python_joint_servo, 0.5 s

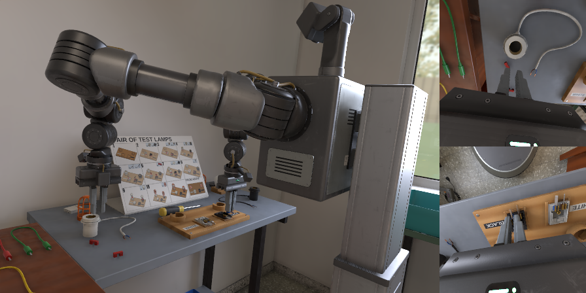R joints 106 -7 -126 118 -49 -2 -150, 366 -22 57, 0 0 -100, 2 100 0, 7. L joints 106 51 -123 102 -68 6 -49, 500 404 96, 0 -1 -100, -14 -99 1, 13. Torso joints 743. Base. Camera -284 787 403, 66 -74 -12, -73 -67 9
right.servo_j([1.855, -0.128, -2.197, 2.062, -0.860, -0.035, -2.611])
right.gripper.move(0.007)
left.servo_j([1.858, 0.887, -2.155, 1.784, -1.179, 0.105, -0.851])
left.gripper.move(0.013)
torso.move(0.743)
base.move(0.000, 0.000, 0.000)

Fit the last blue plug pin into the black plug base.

right.servo_j([1.838, -0.127, -2.206, 2.053, -0.858, -0.046, -2.626])
right.gripper.move(0.000)
left.servo_j([1.857, 0.887, -2.155, 1.783, -1.178, 0.105, -0.852])
